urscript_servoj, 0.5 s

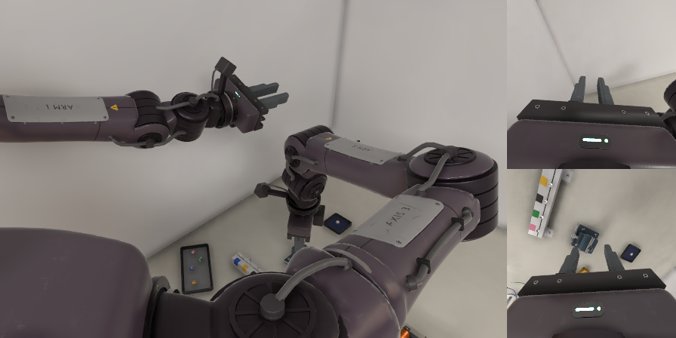R joints 87 52 -106 82 -61 -9 -135, 580 -341 89, 23 -6 -97, 93 -27 24, 48. L joints 103 -8 -122 61 11 -12 -79, 672 -290 400, 59 -80 -10, -78 -53 -31, 22. Torso joints 776. Camera -83 -211 763, 81 -3 -59, -5 -100 -2
servoj([1.5129, 0.9089, -1.8494, 1.4240, -1.0644, -0.1592, -2.3529]) # right
rq_move(144) # right
servoj([1.7984, -0.1332, -2.1260, 1.0631, 0.1986, -0.2161, -1.3819]) # left
rq_move(204) # left
set_torso([0.776])

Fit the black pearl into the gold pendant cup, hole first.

servoj([1.6758, 1.0878, -1.8524, 1.5886, -1.1973, -0.1206, -2.3700]) # right
rq_move(102) # right
servoj([1.7967, -0.1306, -2.1207, 1.0627, 0.1958, -0.2136, -1.3859]) # left
set_torso([0.775])
